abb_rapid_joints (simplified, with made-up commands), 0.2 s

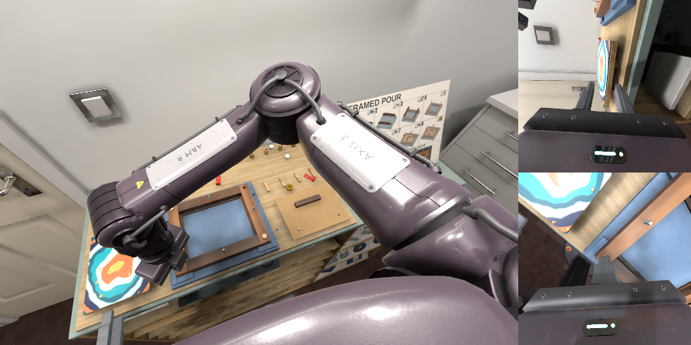R joints 96 -9 -109 94 -70 4 143, 338 110 74, 0 0 -100, 77 -64 0, 0. L joints -30 61 -69 117 83 7 -55, 277 266 50, 99 1 -16, -16 0 -99, 36. Torso joints 822. Base. Camera 122 -24 637, 59 -22 -78, -35 -94 0
T_ROB_R: MoveAbsJ [95.5,-9.1,-109.0,93.7,-70.0,4.0,142.6], v10, fine, tool0;
T_ROB_R: g_MoveTo 0.0;
T_ROB_L: MoveAbsJ [-29.7,60.5,-69.1,117.4,83.2,7.4,-55.5], v10, fine, tool0;
T_ROB_L: g_MoveTo 35.6;
Set_torso [821.8];
Set_base [0.0,0.0,0.0];

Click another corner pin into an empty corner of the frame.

T_ROB_R: MoveAbsJ [97.1,-8.1,-106.7,95.4,-71.7,5.1,143.3], v100, fine, tool0;
T_ROB_R: g_MoveTo 0.5;
T_ROB_L: MoveAbsJ [-29.9,60.6,-69.2,117.8,83.5,7.6,-55.9], v20, fine, tool0;
Set_base [0.1,0.0,0.0];
